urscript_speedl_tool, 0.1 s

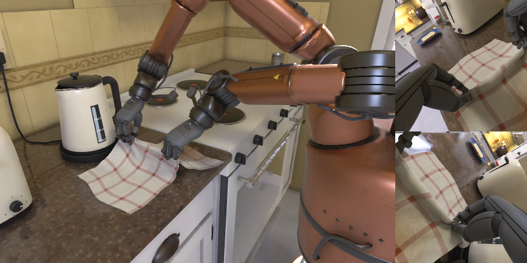R -186 372 719, -6 100 2, -56 -1 -83, 0, tips 13 37 103, 16 47 106, 3 44 104, -11 41 102. L -69 372 631, -28 92 27, 69 0 72, 0, tips 13 -34 103, 14 -47 104, 6 -38 53, -8 -37 46. Camera 1353, 0 43 90, 100 0 0

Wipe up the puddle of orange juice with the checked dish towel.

speedl(in_tool([0.000, 0.000, 0.000, 0.00, 0.00, 0.00]), a=5) # right
rq_move(255) # right
set_thumb([0.000, 0.000, 0.000]) # right
set_index([0.000, 0.000, 0.000]) # right
set_middle([0.000, 0.000, 0.000]) # right
set_ring([0.000, 0.000, 0.000]) # right
speedl(in_tool([0.000, 0.000, 0.000, 0.00, 0.00, 0.00]), a=5) # left
rq_move(255) # left
set_thumb([0.000, 0.000, 0.000]) # left
set_index([0.000, 0.000, 0.000]) # left
set_middle([0.000, 0.000, 0.000]) # left
set_ring([0.000, 0.000, 0.000]) # left
